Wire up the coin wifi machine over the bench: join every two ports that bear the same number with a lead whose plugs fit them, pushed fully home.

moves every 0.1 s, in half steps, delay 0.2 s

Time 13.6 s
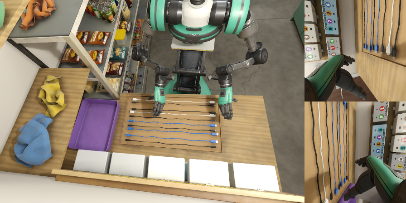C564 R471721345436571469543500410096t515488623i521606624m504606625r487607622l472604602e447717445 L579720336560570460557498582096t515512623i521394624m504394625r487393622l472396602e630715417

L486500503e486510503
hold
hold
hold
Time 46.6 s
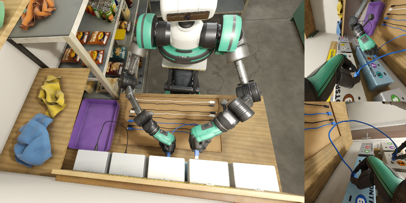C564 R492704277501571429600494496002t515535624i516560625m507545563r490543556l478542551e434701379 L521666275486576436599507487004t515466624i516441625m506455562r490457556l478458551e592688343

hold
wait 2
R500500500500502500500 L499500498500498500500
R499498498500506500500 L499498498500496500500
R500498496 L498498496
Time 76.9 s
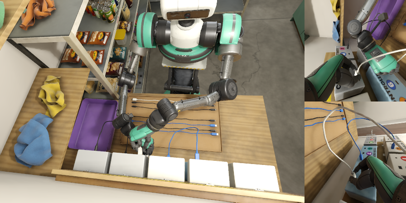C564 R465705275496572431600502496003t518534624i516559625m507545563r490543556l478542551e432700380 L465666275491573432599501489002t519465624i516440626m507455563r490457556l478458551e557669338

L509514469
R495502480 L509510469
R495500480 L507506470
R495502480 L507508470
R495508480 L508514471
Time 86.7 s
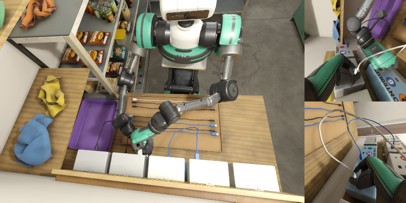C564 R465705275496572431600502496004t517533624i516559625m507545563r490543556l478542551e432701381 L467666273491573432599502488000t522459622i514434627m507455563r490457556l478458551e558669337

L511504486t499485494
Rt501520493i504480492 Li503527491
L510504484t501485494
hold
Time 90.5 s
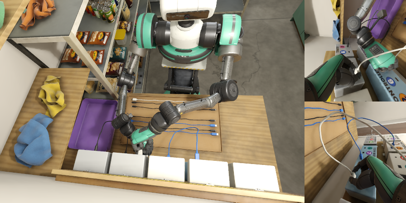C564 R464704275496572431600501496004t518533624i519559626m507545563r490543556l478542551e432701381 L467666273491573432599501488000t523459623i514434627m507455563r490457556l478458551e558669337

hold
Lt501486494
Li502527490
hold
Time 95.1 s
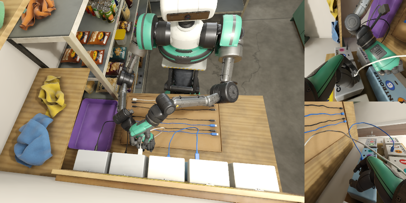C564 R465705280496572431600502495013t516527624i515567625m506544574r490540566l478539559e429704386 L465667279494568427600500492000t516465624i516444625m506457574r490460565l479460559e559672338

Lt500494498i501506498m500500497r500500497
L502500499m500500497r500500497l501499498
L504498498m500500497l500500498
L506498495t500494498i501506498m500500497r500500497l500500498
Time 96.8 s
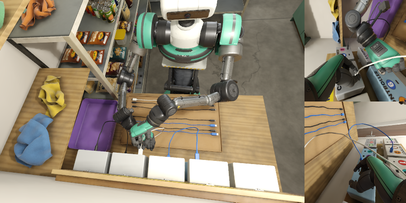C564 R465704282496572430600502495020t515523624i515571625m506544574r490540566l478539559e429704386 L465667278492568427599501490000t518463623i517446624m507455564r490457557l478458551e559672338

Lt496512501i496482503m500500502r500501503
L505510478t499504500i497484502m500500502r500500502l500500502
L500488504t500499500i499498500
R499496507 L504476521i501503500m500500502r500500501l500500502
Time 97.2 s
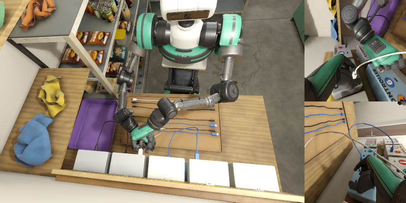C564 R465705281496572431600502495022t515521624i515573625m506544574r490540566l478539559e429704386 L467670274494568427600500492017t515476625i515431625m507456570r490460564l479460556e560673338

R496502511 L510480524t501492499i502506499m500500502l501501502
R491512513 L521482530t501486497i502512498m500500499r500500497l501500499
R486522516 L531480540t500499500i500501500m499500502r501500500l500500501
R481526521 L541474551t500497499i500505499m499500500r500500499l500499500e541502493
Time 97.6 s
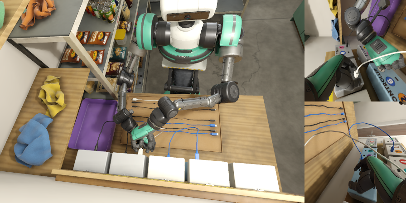C564 R465705281496572431600502495022t515521624i515573625m506544574r490540566l478539559e429704386 L467666276494568427600500492016t515474624i515430625m507457573r490460566l478461558e560672337

R481528525500502500500 L548470561t499508501i499497501m500500502r500500502l500500502e552494492
R482530527500506500500 L557474565502502499500t500506501e555498495
R485534528499514498500 L567484563502504499500r500500501
R486540525497522499500 L580496558504506498500
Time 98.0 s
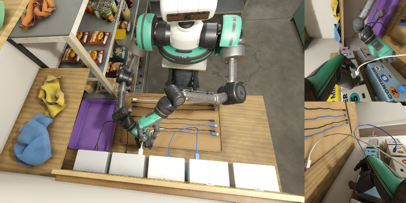C564 R461711285495572431600501495022t515521624i515573625m506544574r490540566l478539559e426707392 L475662286494568427600500492009t515469623i516434624m506457573r490460565l479460559e569673336

R489544523498528501500 L593502557504506498500
R491542522498530501500 L596508555504506498500
R494542523498530501500 L597512552504508498500
R495538521498530501500 L596520541504506498500
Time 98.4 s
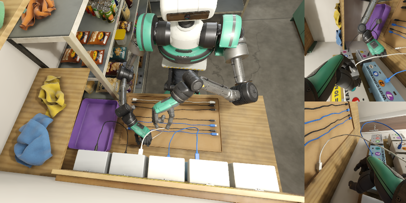C564 R458719290486571431598501480022t515521624i515573625m506544574r490540566l478539559e425712402 L491660299491569428599500488016t515475624i515432625m507457574r490460566l479461560e583677337

R499534516499532498500 L594530523504502498500
R504528512499532498500 L592544501
R509524509500530500500e539530516 L590554482502496499500
R512522507499530503500 L590560473502494499500
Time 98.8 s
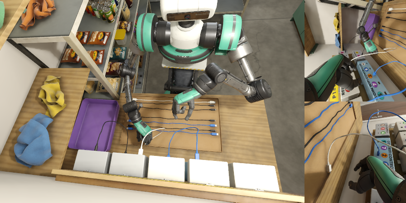C564 R456727295471571436591500459022t515521624i515573625m506544574r490540566l478539559e428717410 L511664307489570429599500484016t515475624i515432625m507457574r490460566l479461560e602683344

R512520507499530503500 L589562472502494499500
R510520506500530500500 L589560472
R510520506500530500500 L589562472499494498500
R510520506501528502500 L580560472499494498500
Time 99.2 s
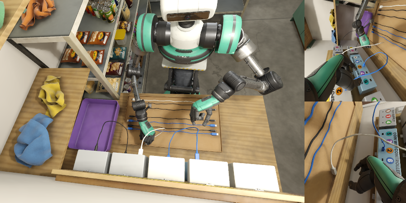C564 R457732297457571443580500440022t515521624i515573625m506544574r490540566l478539559e436723413 L530676303491571430599500487016t515475624i515432625m507457574r490460566l479461560e620689358

R509518505501524502500 L569560473500496500500
R506520504500518500500 L550558475500496500500
R504520503498510501500 L526556480
R501520502 L508552485
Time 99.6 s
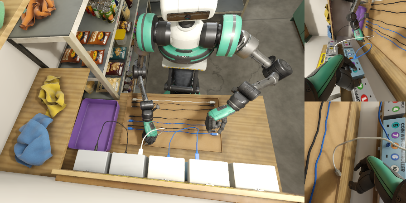C564 R459737298447571454566500425022t515521624i515573625m506544574r490540566l478539559e445727414 L547689297493571429600500491016t515475624i515432625m507457574r490460566l479461560e634688374

R500518500500502500500 L498550487
R500516500 L495542489
R500510500 L496530491
R500506500 L498516496
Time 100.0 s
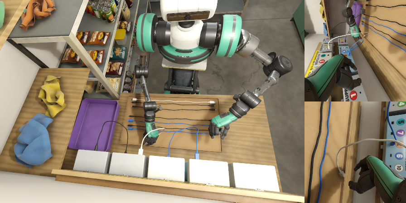C564 R459741299445571456562500422022t515521624i515573625m506544574r490540566l478539559e448728415 L551701294494571429600500492016t515475624i515432625m507457574r490460566l479461560e635689378

hold
L500500500
hold
hold
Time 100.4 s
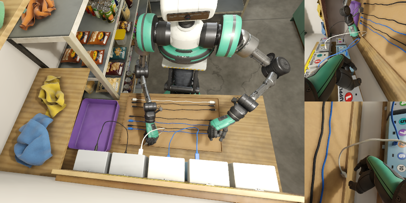C564 R459742299445571456562500422022t515521624i515573625m506544574r490540566l478539559e448728416 L550705293494571429600500492016t515475624i515432625m507457574r490460566l479461560e634691378

hold
R495518507500498500500
R488536512500496500500
R490538512
R495528507
R499518503
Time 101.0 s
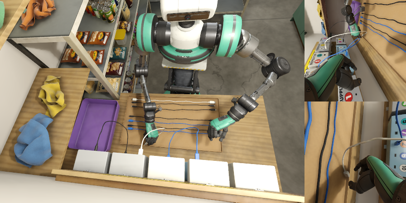C564 R458746300445571455563500422022t515521624i515573625m506544574r490540566l478539559e447728418 L550705292494571429600500492016t515475624i515432625m507457574r490460566l479461560e634691378

R500512500
R497506504
R495502507
R493496508
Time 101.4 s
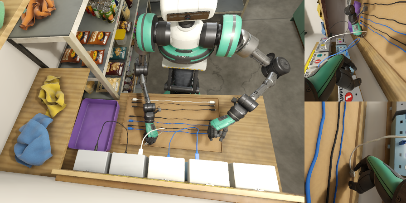C564 R457751301445571455563500423022t515521624i515573625m506544574r490540566l478539559e447728420 L550705293494571429600500492016t515475624i515432625m507457574r490460566l479461560e634691378

R493494508
R493492508
R493494508
R493496508
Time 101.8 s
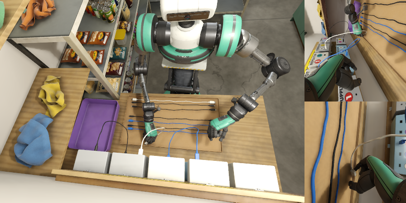C564 R456751302446571455563500423022t515521624i515573625m506544574r490540566l478539559e446728422 L550705293494571429600500492016t515475624i515432625m507457574r490460566l479461560e634691378

R495496507
R497492504
R500488500t500502500i500498500
R503488496t500504500i500495500
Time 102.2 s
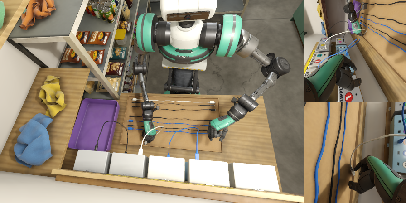C564 R455750304445571455563500423022t515521624i515573625m506544574r490540566l478539559e445728423 L550705293494571429600500492016t515475624i515432625m507457574r490460566l479461560e634691378

R508492494
R511492490t500504500i500495500
R509492491
R506496495t500500501i499500500
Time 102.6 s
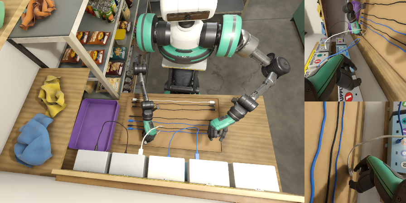C564 R456748303445571455563500423017t516524624i515569625m506544574r490540566l478539559e445728422 L550705293494571429600500492016t515475624i515432625m507457574r490460566l479461560e634691378

Rt500504500i500495499r500501499
Rt499500500i500499500
Rt500504499i501495499
Rt499500500i500501500
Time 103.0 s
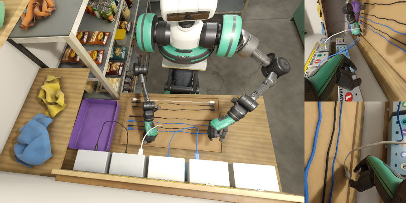C564 R457747302445571455563500423014t516526624i515566625m506544574r490540566l478539559e446728420 L550705292494571429600500492016t515475624i515432625m507457574r490460566l479461560e634691378

Rr500500501
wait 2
R500508500
R499516498
R499520498
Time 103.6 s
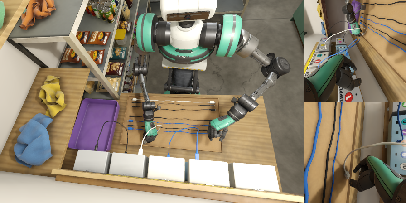C564 R457747302445571455563500423012t515528624i516565625m506544574r490541566l478539559e446728420 L550705293494571429600500492016t515475624i515432625m507457574r490460566l479461560e634691378

R500522500
R500522500e512502505
R500518500
R500510500
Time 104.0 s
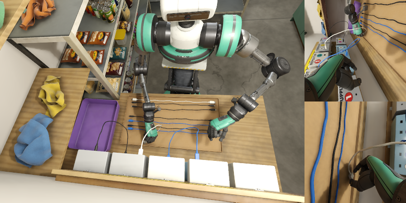C564 R457752302445571455563500423012t515528624i516565625m506544574r490541566l478539559e446728421 L550705292494571429600500492016t515475624i515432625m507457574r490460566l479461560e634691378

hold
hold
R500504500t501500500i500501501
hold
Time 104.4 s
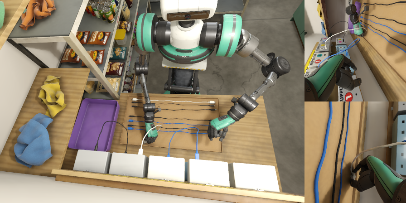C564 R457753301445570455563499423012t514528624i515565625m506544574r490541566l478539559e447729422 L550705293494571429600500492016t515475624i515432625m507457574r490460566l479461560e634691379

hold
R500500500
Rt500505500i500496500
R499500498i500495500
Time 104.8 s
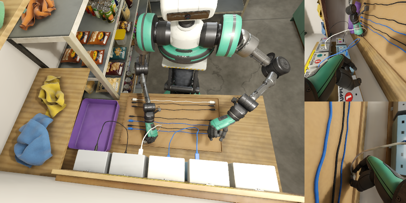C564 R457753302445570455563499423012t515528624i515565625m506544574r490541566l478539559e448729422 L550705293494571429600500492016t515475624i515432625m507457574r490460566l479461560e634691379

Ri500494500
Rt500504500i501494500
Rt501502500i501495499
Rt501510497i502488496m500500498r500500498l500500499
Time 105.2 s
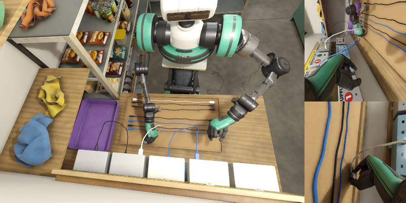C564 R457753301446571455563500423006t515532624i515562626m506544574r490541566l478539559e447729421 L550705293494571429600500492016t515475624i515432625m507457574r490460566l479461560e634691379

Rt502517494i503482493m500500497r500500497l501500497
Rt502520493i504480492m500500497
Rt502520493i504479492m500500497r499500497
Rm500500497r499500497l500500498
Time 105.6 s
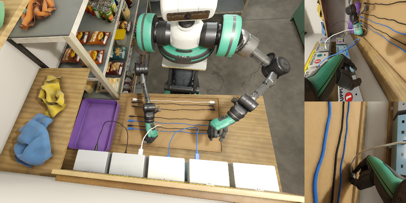C564 R457753301446571455563500423004t515533624i516560626m506544572r491541564l479539558e447729421 L550705293494571429600500492016t515475624i515432625m507457574r490460566l479461560e634691379

R501506502m500500497l500500498
Rm500500497r500500497l500500498
Rm500500497l501501498
hold
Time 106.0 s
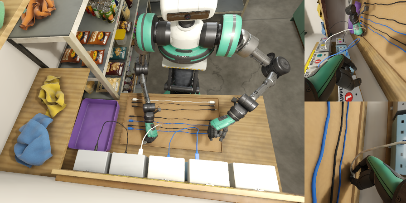C564 R457752301445570455563499423003t514534624i518560626m506544568r490540561l479540555e447729421 L550705293494571429600500492016t515475624i515432625m507457574r490460566l479461560e634691378

Rt504519493m500500497r500501497l500501498
hold
Rt504515495i501483493m500500497l500501498
Rt503512496i500486495m500501498r500501498
Rt502510497i500489496l500501499
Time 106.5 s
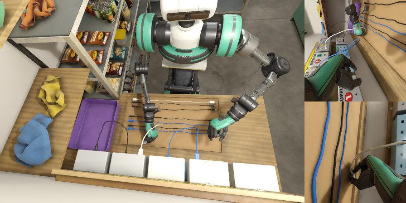C564 R457752301445570454563499423003t515534624i518560626m506544565r490541558l478541552e447729421 L550705293494571429600500492016t515475624i515432625m507457574r490460566l479461560e634691379

Rt501508498i501491497r500501499
R498498501t502507498i501492497r500501500
R498486501i501493498m500500501
R499476494t502505499i501494499m500499502r500500501l501499501
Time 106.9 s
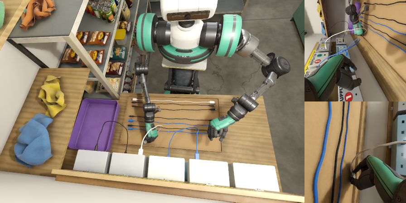C564 R457753301445571455563499423005t515533624i516560626m506545563r490542556l478542551e448729422 L550705293494571429600500492016t515475624i515432625m507457574r490460566l479461560e634691379

R499476480t500505499i500495499m500499503r500500502l501499502
R499484471m500499503r500499503l501499503
R497494468m500500503
R497500468i501494498
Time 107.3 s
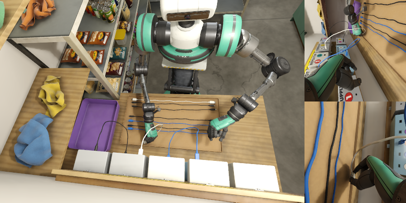C564 R457749300445571455563500423005t517532624i515560626m506544564r490542557l479541552e447728419 L550705293494571429600500492016t515475624i515432625m507457574r490460566l479461560e634691378

R497502472
R497504481
R500506491
R501506497
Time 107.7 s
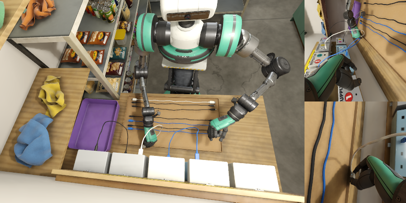C564 R456749293445571455563500423005t516532625i516560626m506544567r490541559l479541554e448727413 L550705292494571429600500492016t515475624i515432625m507457574r490460566l479461560e634691378

hold
hold
hold
R500504500
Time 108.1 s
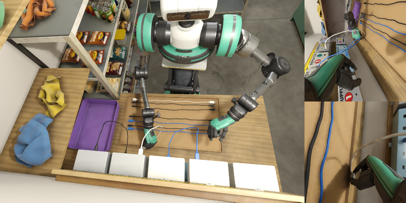C564 R456750292445571455563500423005t515532624i516560626m506544567r490541559l479541554e448727412 L550705293494571429600500492016t515475624i515432625m507457574r490460566l479461560e634691379

R500506500t501504499i501496499m500500501r500500501l500499501
R500508500
R498510501i500496499m500500502r500500502
Rl500500501
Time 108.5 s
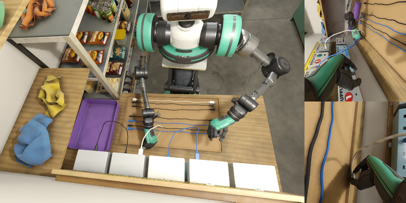C564 R456750292445571455563500423005t515532624i516560626m506544567r490541560l479541554e448727412 L550705293494571429600500492016t515475624i515432625m507457574r490460566l479461560e634691379

R500506500t502503499i500496499
Rm500499501l500500501
Rr500499501
R498502501t503505499i501494498m500500501l501500501
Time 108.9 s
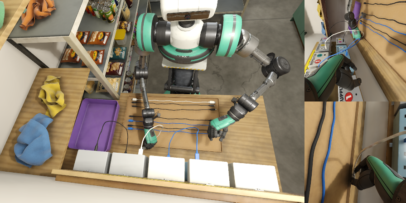C564 R456751292445571455563500423005t514532624i515561626m507544569r490541562l478540555e448727412 L550705293494571429600500492016t515475624i515432625m507457574r490460566l479461560e634691379

R498486501t504512497i502488496
R501466502500498500500t504519494i503481493m500501498r499501498l500500499
R505440502500490500500t503519494m500500497r500500497l500500498
R508422503499482498500t501512496i502488496m500500497r500500497
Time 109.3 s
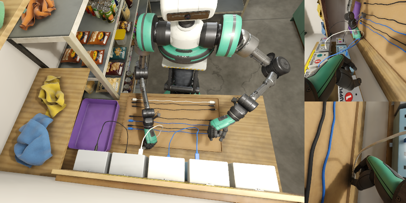C564 R456750292445571455563500423005t515532624i516560625m507544570r491540562l479540556e448727412 L550705293494571429600500492016t515475624i515432625m507457574r490460566l479461560e634691379

R512412505498474496500t501511497i502489497m500500497r500501497l501501498
R514410506496468497500m500500497r500501497l501501498
R515414508494464496500t501514496i502487496m500500497l500501498e456478488
R514418506491464495500t501516495i502484494m500500497r500501498l500500498
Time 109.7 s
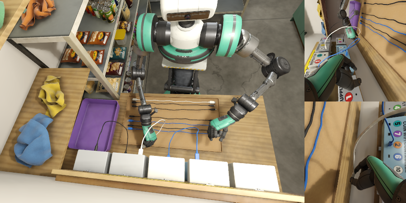C564 R458735292452571448572499431004t516533624i516560626m507544567r490541559l479540554e441724410 L550705293494571429600500492016t515475624i515432625m507457574r490460566l479461560e634691378

R513424505488466495500t501518494i503482493m500501498l500501498
R514432502488468493500t501520493i503480492r499501499
R513442498486468494500t502522492i504479491r499501499
R510450497484468495500
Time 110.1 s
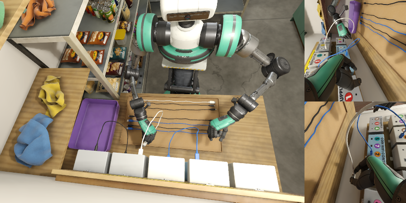C564 R462718293469568434587493452004t516533624i516559626m507544563r490542557l479541552e432719408 L550705293494571429600500492016t515475624i515432625m507457574r490460566l479461560e634691378

R507458492482468495500t502522492
R505464487482470495500
R502472468482474495500t501519493i501482493
R497480450485480496500t502517494i501484494
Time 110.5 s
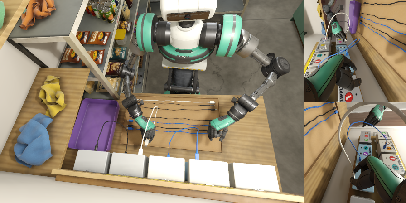C564 R465706292488560421596486474004t516533624i517559626m507545563r490543556l478542551e426715407 L550705293494571429600500492016t515475624i515432625m507457574r490460566l479461560e634691378

R497490450490488498500t501511497i500491497m500500499
R498496461
R498498479
Rt501511497
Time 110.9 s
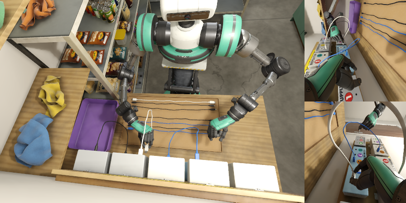C564 R466702284501552414598481490005t516533624i516559626m507545563r490543556l478542551e426712400 L550705292494571429600500492016t515475624i515432625m507457574r490460566l479461560e634691378

hold
hold
hold
hold
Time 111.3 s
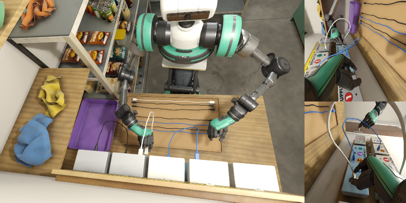C564 R465701281502551414598481491005t515532624i516560626m507545562r490543556l478542551e427711398 L550705293494571429600500492016t515475624i515432625m507457574r490460566l479461560e634691378

hold
hold
hold
R499506498507496505500
R497510495513492509500
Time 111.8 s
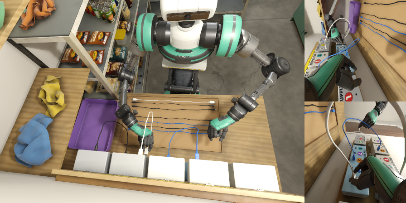C564 R465701281502551414598481491005t515532624i516560626m507545562r490543556l478542551e427711398 L550705292494571429600500492016t515475624i515432625m507457574r490460566l479461560e634691378

R498510492513490509500
R498508492512492507500
R499506494509496505500
R497502495504498503500
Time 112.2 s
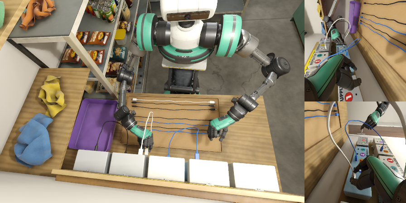C564 R465703280503557418599487494005t515532624i516560626m507545562r490543556l478542551e427709394 L550705293494571429600500492016t515475624i515432625m507457574r490460566l479461560e634691378

R499502498
hold
hold
hold
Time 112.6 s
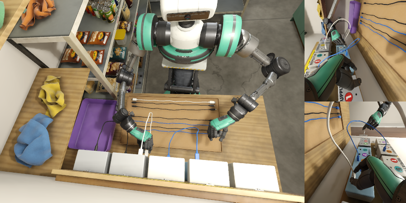C564 R465705279503560420599489496005t515532624i516560626m507545562r490543556l478542551e427707392 L550705293494571429600500492016t515475624i515432625m507457574r490460566l479461560e634691378

hold
R502500499500504504500
R503500496499506507500
R504498494498504505500
R500498491499502503500
R498500487
